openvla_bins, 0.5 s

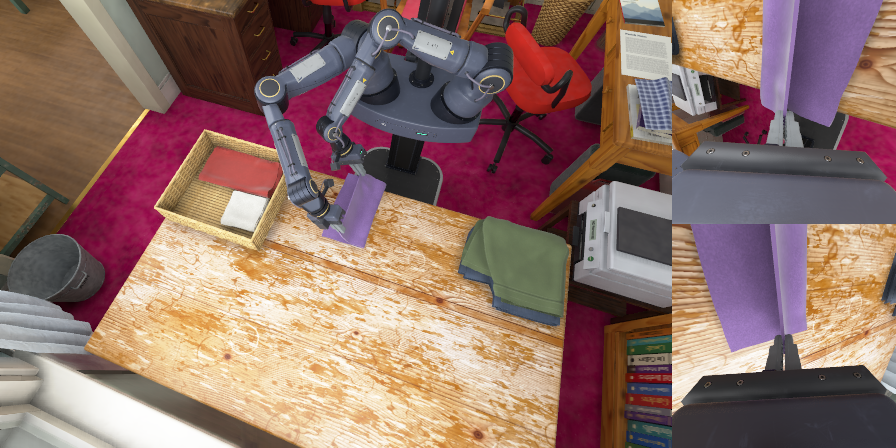R 16 17 1100, 50 49 72, 81 4 -59, 3. L 91 -187 1189, 51 49 71, -80 -3 60, 3. Base. Camera 1837, -4 -41 -91

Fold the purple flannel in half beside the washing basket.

111 128 144 128 129 127 0 110 128 144 128 129 127 0 128 128 128
